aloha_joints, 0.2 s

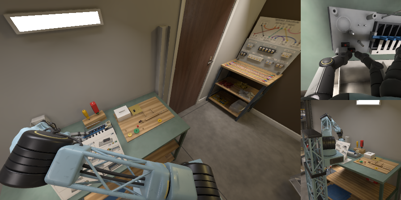R joints -74 62 -31 74 25 56 111, 523 647 89, 5 -14 -99, 34 -93 15, 5, tips 0 -7 174, 30 125 156, 0 21 179, -30 127 155. Torso joints 632. Base. Camera 20 184 928, 71 -17 -69, -24 -97 0
[-1.294, 1.090, -0.546, 1.284, 0.440, 0.980, 1.942, 0.03, 0.000, -0.007, 0.174, 0.030, 0.125, 0.156, 0.000, 0.021, 0.179, -0.030, 0.127, 0.155, 0.632, 0.000, 0.000, 0.000]

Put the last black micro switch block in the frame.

[-1.295, 1.085, -0.547, 1.287, 0.438, 0.984, 1.941, 0.06, 0.000, -0.011, 0.175, 0.030, 0.125, 0.156, 0.000, 0.022, 0.178, -0.030, 0.128, 0.154, 0.632, 0.000, 0.000, -0.001]
